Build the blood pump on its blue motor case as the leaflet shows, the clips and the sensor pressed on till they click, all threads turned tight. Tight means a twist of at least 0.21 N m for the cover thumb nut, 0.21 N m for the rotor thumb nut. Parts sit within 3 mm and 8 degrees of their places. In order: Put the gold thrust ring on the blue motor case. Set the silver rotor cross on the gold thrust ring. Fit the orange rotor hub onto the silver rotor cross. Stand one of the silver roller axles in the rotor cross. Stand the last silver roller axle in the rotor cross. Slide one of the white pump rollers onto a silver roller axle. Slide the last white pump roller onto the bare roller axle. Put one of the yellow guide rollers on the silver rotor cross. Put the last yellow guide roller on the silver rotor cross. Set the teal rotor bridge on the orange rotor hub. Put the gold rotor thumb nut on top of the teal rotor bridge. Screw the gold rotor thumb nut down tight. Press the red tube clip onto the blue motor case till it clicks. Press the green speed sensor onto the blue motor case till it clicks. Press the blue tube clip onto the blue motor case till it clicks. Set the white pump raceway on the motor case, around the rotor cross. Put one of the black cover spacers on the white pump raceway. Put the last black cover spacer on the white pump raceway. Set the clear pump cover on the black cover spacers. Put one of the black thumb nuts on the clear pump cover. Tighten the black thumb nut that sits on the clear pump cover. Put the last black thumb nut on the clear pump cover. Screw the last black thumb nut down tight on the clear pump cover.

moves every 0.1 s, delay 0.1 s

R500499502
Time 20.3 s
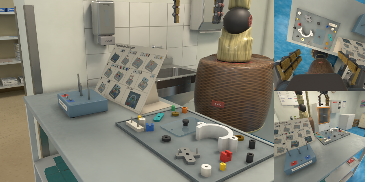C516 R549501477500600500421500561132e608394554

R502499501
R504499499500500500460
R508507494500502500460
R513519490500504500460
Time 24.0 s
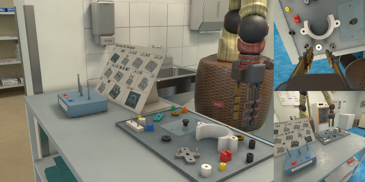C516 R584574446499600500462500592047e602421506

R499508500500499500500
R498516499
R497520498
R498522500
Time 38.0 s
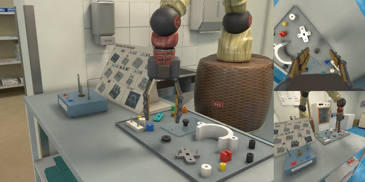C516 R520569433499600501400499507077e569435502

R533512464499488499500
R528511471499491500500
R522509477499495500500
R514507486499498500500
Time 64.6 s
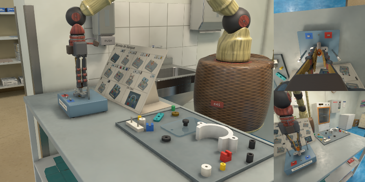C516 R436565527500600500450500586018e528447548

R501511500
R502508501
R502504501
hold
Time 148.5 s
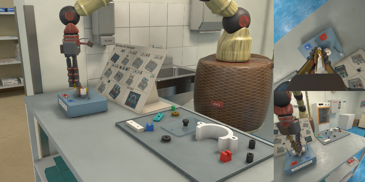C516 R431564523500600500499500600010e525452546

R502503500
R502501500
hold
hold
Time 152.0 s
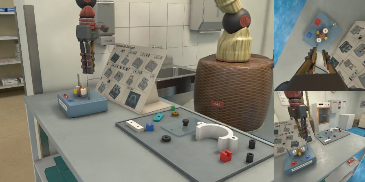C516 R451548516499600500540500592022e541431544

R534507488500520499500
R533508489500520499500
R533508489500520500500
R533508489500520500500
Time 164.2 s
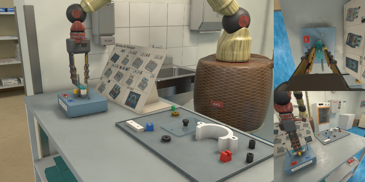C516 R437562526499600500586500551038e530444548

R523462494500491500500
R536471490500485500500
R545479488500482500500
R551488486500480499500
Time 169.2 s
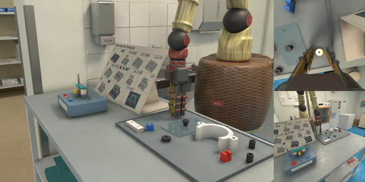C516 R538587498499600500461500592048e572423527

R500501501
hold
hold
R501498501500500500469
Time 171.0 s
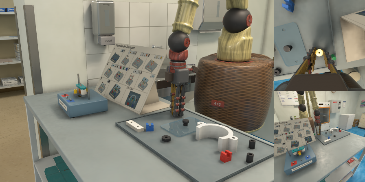C516 R538588498499600500461500592027e572423527

R501457501
R500447500
R499445501500499499500
R491450503500496499500
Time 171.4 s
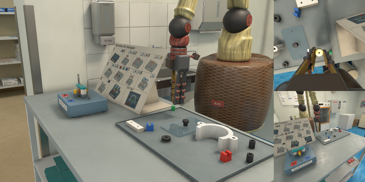C516 R538572498499600500461500592027e580414535

R481458505500492499500
R468469509501487500500
R458476512501482500500
R452485515501480500500
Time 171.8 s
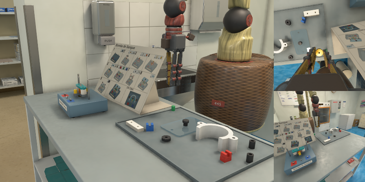C516 R532555500499600499451500587027e585406542

R450490515500480500500
R450495515500480501500
R451496515500480502500
R451498516500480502500
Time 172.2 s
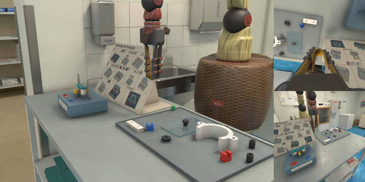C516 R511551505501600499429501570027e576409544

R451497515500480501500
R451498515500480501500
R451498515500480501500
R451498515500480502500
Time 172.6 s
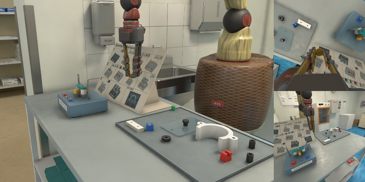C516 R491550511500600499412501547027e564414545

R451498514501480501500
R452497514500480501500
R452497514500480501500
R452498514500480502500
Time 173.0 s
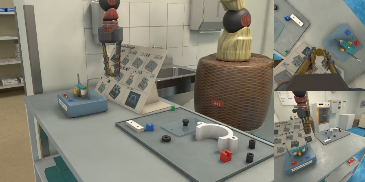C516 R470550517501600499402501520027e552421546

R452499514500480502500
R452500514500480502500
R454502514500482501500
R462505512500487501500
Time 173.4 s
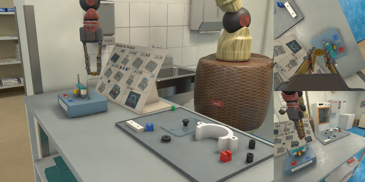C516 R450550523500600499400500492027e540431548

R471508509500492501500
R484509505500496502500
R494509502
R500506500
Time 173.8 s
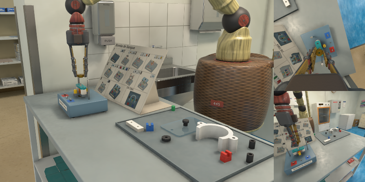C516 R437553526501600499402500478027e531441549

R502503500500500500500
hold
hold
hold
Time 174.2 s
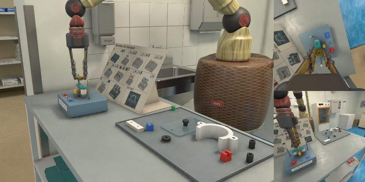C516 R436556527500600499403500477027e530443549

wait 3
R502498500
R503498500
hold
R502497500
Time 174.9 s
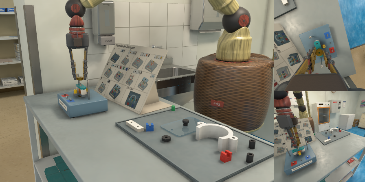C516 R436557526500600499403500478027e530442548

hold
hold
R502498500
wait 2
R502501500
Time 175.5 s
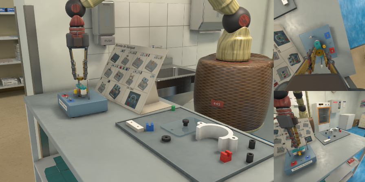C516 R436556526500600499403500478027e530442548

R502505500
R502508500
R501506500
R501505500
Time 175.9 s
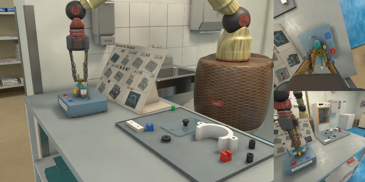C516 R436559526500600499403500477027e529443548

R502504501
R502504501
R502502501
R502500500
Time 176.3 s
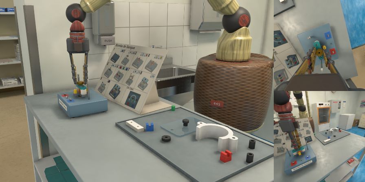C516 R436562526500600499403500477027e529445548

hold
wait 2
R502498500499504500500
R502498500499523500500
R502498500500544500500
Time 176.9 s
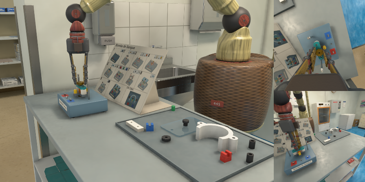C516 R436562526500600499402500479027e529445548

R502498500500555499500
R502498500500557499500
R502498501500558499500
R503498501499558499500
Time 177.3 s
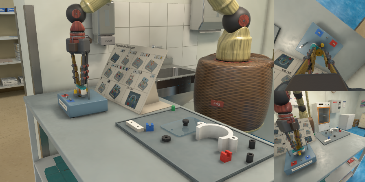C516 R436562526499600499411500546027e529445548

R503498501499558499500
R503498500499558499500
R503498500499558499500
R503498500499558499500
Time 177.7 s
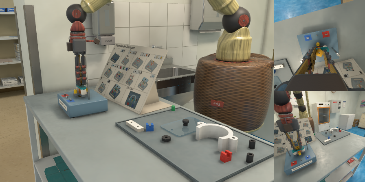C516 R436562527499600499473500596027e529444548

R503498500499558499500
R503498500499559499500
R503498500499559499500
R503498500499558499500
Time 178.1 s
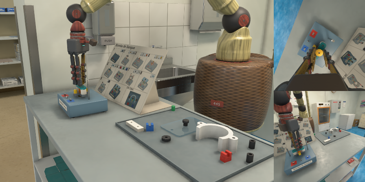C516 R436562527499600499552501585027e529444548

R503498500499558499500
R503498500500558499500
R503498500500558499500
R503498499500558499500
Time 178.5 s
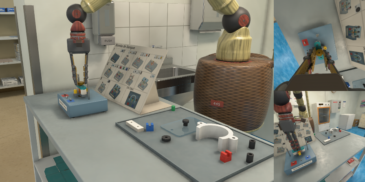C516 R437562527499600499598501520027e529444548

R503498499499558499500
R502498499499558498500
R502498499499558498500
R502498500499555498500
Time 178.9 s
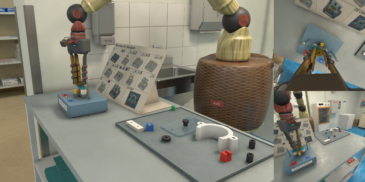C516 R437562526499600499587501451027e529444548

R502498500499536499500
hold
R502498500500502500500
hold
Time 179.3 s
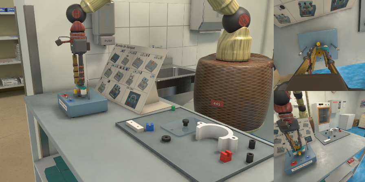C516 R437562526500600499542499409027e529445548

hold
R502498500500500500510
hold
hold
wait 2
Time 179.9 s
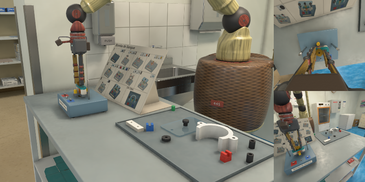C516 R437562526500600499542499409028e529445548

R502498500
R502498500500496500500
R501498501500477500500
R501498501500455500500
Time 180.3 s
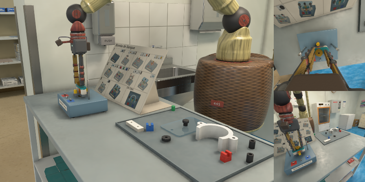C516 R437562526500600499543499410037e529445548

R501498501500443501500
R502498500499441501500
R502497500500441501500
R502497501500441501500
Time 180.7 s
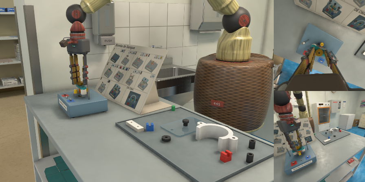C516 R437562526500600499592500460037e529445548

R502498501500441501500
R502498501500441501500
R501498500500441501500
R501498500500441501500
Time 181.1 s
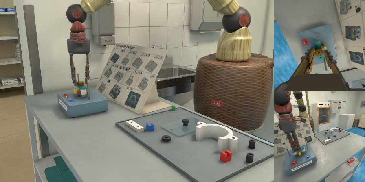C516 R437562526500600499591501541037e529445548

R501498500500441500500
R502498501500441501500
R501498501500441501500
R502498501500441501500
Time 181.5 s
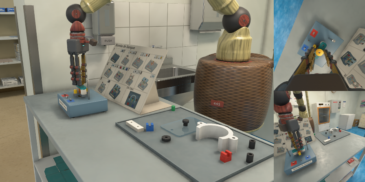C516 R437562526500600499531501595037e529445548

R501498500500441501500
R501498500500441501500
R501498500500441501500
R502498500500441501500
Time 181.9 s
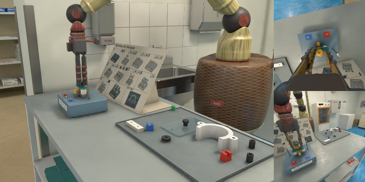C516 R436562526500600499451501587037e529445548

R502498500500441501500
R502498500500441501500
R502498500500441501500
R502498500500441501500
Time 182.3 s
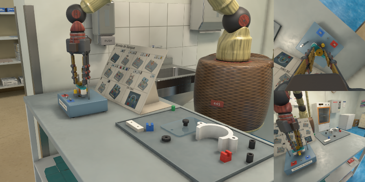C516 R437562526500600499402500522037e529445548

R502498500500441501500
R501497500500441501500
R502498500500441501500
R502498500500441501500
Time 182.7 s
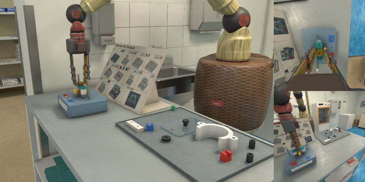C516 R437562526500600499418499442037e529445548

R502498500500441501500
R501497500500444501500
R502498500500464501500
R502498501500485500500
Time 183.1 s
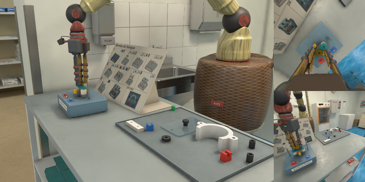C516 R436562526500600499487499401037e529445548

R502498501
R501498501499500500480
R502498500
hold
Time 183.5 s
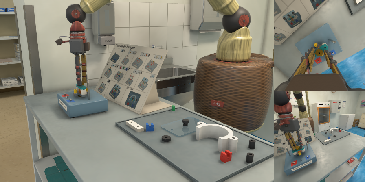C516 R437562526500600499500499400037e529445548

hold
hold
hold
hold
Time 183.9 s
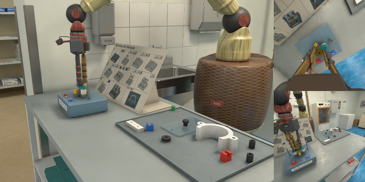C516 R437562526500600498500498400028e529445548

hold
R502498500500504500500
R502498500500523500500
R502498500500545500500
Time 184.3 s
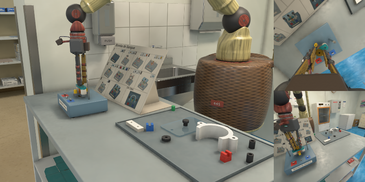C516 R437562526500600499498499400027e529445548

R502498500500557499500
R502498500500559499500
R502498500500559499500
R502498500500559499500
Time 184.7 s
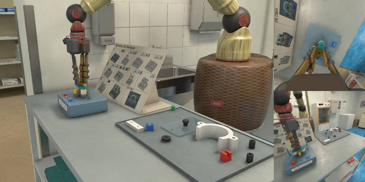C516 R437562526500600499441499419027e529445548

R502498500500559499500
R502498501500559499500
R502498501500559499500
R502498501499559498500
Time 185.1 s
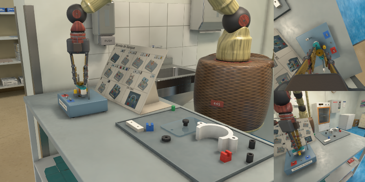C516 R436562526499600499400499499027e529445548

R502498501499559498500
R502498501499560498500
R503498501500560499500
R503498501500559499500
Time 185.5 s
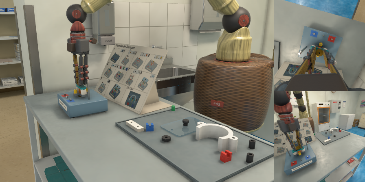C516 R436562526499600499432500574027e529445548

R503498500500559498500
R503498500499559498500
R503498500499559499500
R503498500500559499500
